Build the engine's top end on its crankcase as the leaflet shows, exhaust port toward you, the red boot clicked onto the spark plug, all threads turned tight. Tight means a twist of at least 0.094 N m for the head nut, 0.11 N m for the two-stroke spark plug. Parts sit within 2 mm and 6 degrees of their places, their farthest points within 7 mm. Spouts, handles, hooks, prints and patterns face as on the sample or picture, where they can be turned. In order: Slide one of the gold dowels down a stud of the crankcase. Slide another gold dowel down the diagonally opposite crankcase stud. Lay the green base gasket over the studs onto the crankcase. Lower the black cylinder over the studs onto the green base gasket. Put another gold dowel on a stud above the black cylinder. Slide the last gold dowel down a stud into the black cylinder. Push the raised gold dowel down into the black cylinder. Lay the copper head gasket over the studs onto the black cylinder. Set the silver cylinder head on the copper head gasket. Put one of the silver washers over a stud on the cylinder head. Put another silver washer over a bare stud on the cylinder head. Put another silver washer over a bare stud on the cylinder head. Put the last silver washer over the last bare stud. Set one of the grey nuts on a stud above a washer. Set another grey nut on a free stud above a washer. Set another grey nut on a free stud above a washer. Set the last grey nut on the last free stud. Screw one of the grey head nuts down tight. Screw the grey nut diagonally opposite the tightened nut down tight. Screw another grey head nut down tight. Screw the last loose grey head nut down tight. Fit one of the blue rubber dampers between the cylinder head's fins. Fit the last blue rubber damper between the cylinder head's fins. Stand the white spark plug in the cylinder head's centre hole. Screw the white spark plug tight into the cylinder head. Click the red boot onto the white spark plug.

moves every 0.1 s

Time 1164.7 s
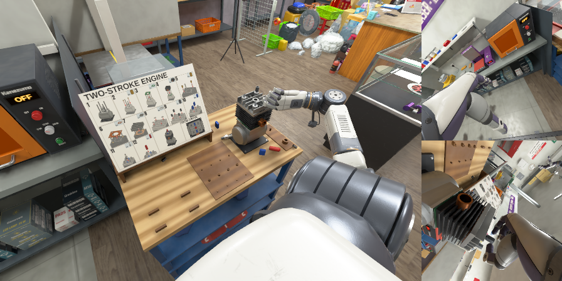C546 R554606411443509581418501442013t518527606i517567608m507544574r490540566l479539559e590607308 L355542209500600500570500429096t515512623i521394624m504394625r487393622l472396602e392551136 E456547

R502497497
R505493493m499500501e507497493
R509490488499502499500
R511490485497505498500
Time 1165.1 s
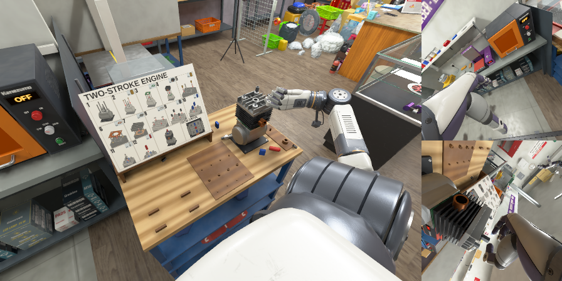C547 R556604409443510582418501443013t518527606i517567608m506544574r490540566l479539559e592606306 L355542209500600500570500429096t515512623i521394624m504394625r487393622l472396602e392551136 E456547

R512496486494510497500
R511505488491515495500
R511512490487521494500
R512516490485524494500
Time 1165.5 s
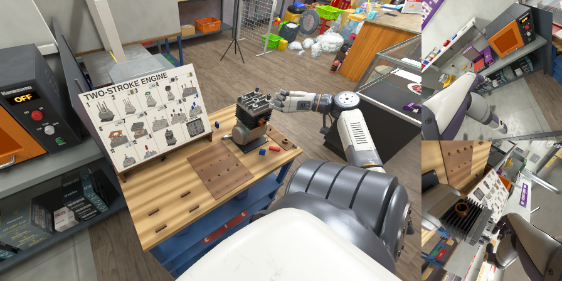C547 R562606404464526590407501463013t518527606i517567608m506544574r490540566l479539559e596608295 L355542209500600500570500429096t515512623i521394624m504394625r487393622l472396602e392551136 E456547

R513517491484526496500e517492465
R513517491483526497500e519486470
R512518493482526498500
R512519494482527499500
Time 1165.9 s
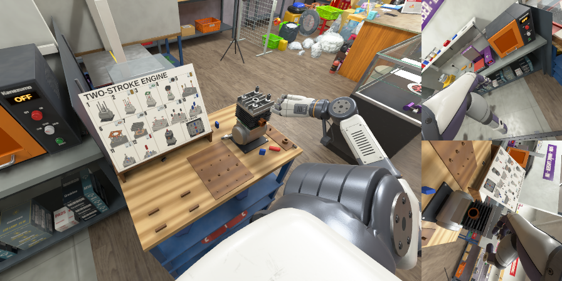C546 R568614401497547588400500496013t518527606i517567608m506544574r490540566l479539559e603603283 L355542209500600500570500429096t515512623i521394624m504394625r487393622l472396602e392551136 E456547

R511519495482527501500
R511518495482527503500
R512518496482526505500
R513519497483526506500
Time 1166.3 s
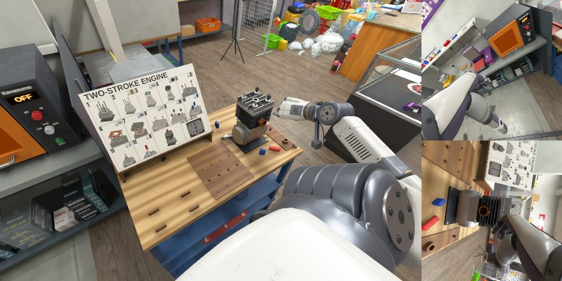C546 R573622398523566571405500531013t518527606i517567608m506544574r490540566l479539559e608596281 L355542209500600500570500429096t515512623i521394624m504394625r487393622l472396602e392551136 E456547

R513520498484527508500e493509507
R513520498484527509500e490514509
R513520498485527510500
R513519499485527511500
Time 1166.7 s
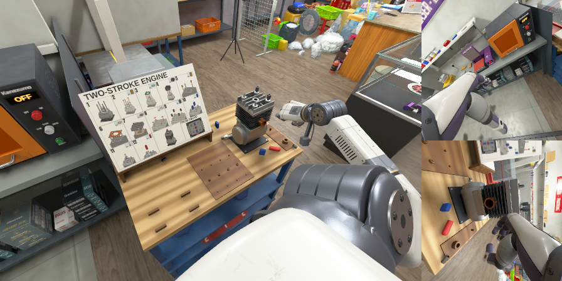C547 R579630397535582545421499562013t518527606i517567608m506544574r490540566l479539559e605600284 L355542209500600500570500429096t515512623i521394624m504394625r487393622l472396602e392551136 E456547

R513519500487527512500
R513519501488527513500
R513520501489527515500
R513520501490526516500
